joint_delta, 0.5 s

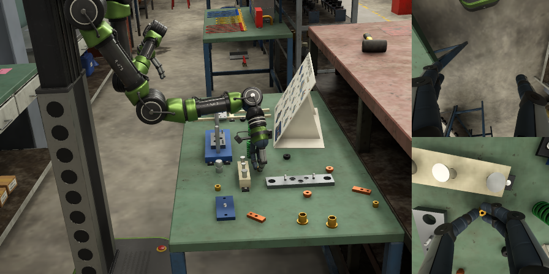R joints -8 20 75 -40 -88 -99, 602 -221 22, -1 0 -100, -27 96 0, 2, tips 0 -10 145, 12 9 146, -12 10 147. L joints 70 -6 128 -46 -113 -108, 118 545 147, -1 5 -100, -95 30 2, 126, tips 0 75 145, 12 -74 147, -12 -74 147. Torso joints 706. Base. Camera 507 -1707 822, -5 91 -41, 100 3 -6

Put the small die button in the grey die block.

R474490621498419424498t500506497i500495498m500493497 L500500500500500500500 B500500500
